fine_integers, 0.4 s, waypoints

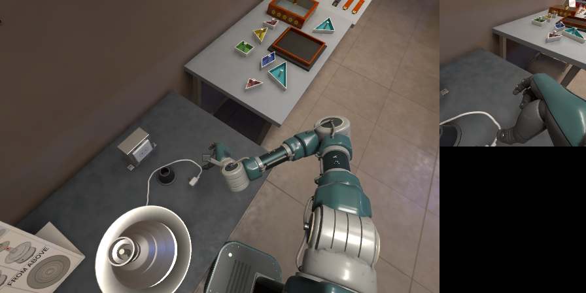R 400 -375 146, 52 4 -85, 8 -100 0, 49, tips 15 2 124, 15 90 125, 6 43 74, -10 41 66, -22 39 59. Base. Camera 293 -49 898, 9 -46 -88, -93 -35 8
40013,-37497,14607,-30006,-1277,-8516,4941,1470,234,12443,1491,9026,12542,641,4324,7375,-990,4058,6595,-2168,3895,5905,0,0,0

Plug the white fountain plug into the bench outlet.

39998,-37538,14593,-29997,-1270,-8521,4941,1527,232,12439,1498,9040,12536,642,4361,7346,-992,4063,6579,-2122,3892,5824,3896,6503,-16
